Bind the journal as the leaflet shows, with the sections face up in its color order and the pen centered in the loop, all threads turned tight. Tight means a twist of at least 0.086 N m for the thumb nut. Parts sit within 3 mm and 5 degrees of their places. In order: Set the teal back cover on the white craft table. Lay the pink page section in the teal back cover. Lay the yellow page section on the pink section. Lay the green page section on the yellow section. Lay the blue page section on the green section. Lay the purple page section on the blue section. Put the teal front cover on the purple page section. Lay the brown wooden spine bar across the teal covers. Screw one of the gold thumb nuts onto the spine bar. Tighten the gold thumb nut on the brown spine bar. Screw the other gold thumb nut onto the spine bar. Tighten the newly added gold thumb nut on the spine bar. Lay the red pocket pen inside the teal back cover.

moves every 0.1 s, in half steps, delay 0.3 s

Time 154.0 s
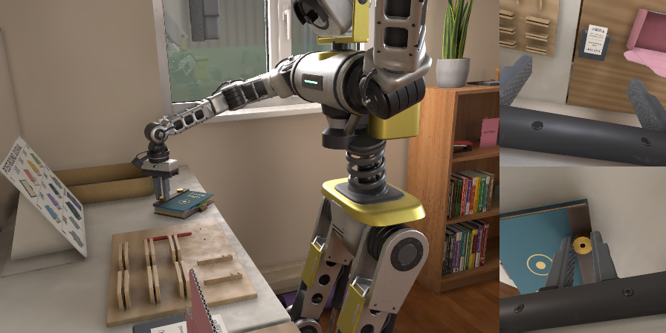C516 R423618574500600500415500552019e484541605 L482498412500600500526500403110e548467396

R500500500500616500500
R500500500500616500500
R500500500499618498500
R500500500500618500500
R500500500500616500500
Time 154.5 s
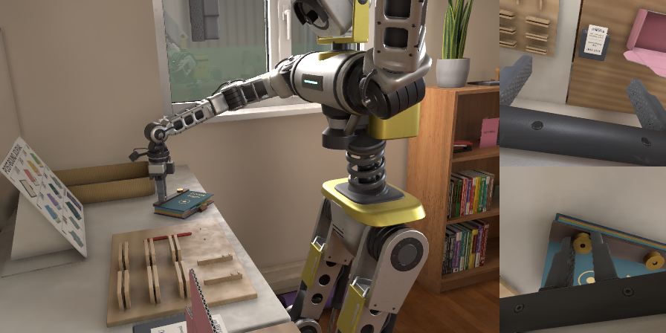C516 R423618574500600500520500598019e484541605 L482498412500600500526500403110e548468396

R500500500500616500500
R500500500500618500500
R500500500500618500500
R500500500500616500500e500498500
R500500500500616500500
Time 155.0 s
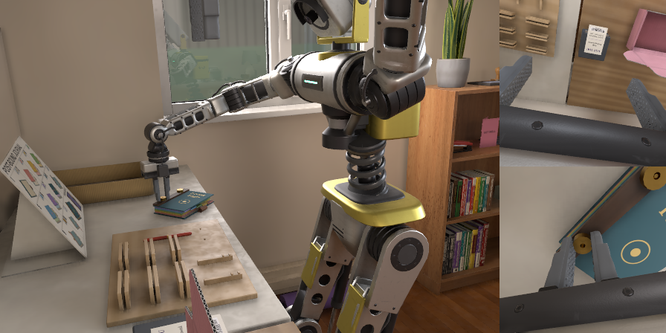C516 R423618574500600500597500526019e485542605 L482498412500600500526500403110e548468396

R500500500500608500500
R500500500500568500500
R500500500500524500500
hold
hold
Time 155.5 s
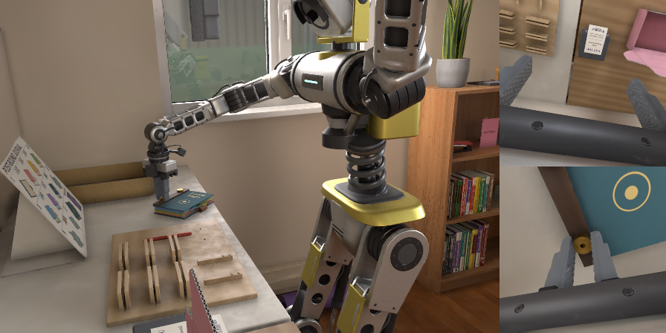C516 R423618574500600500571500430019e485543605 L482498412500600500526500403110e548467396

R500500500500500500511
hold
hold
hold
R500500500500472500500
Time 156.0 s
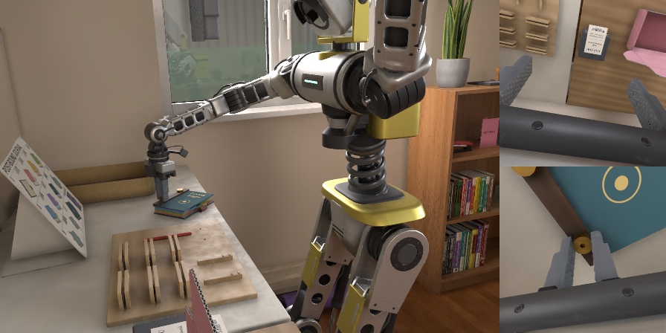C516 R423618574500600500568500426031e485543605 L482498412500600500526500403110e548467396

R500500500500426500500
R500500500500394500500
R500500500500384500500
R500500500500384500500
R500500500500384500500
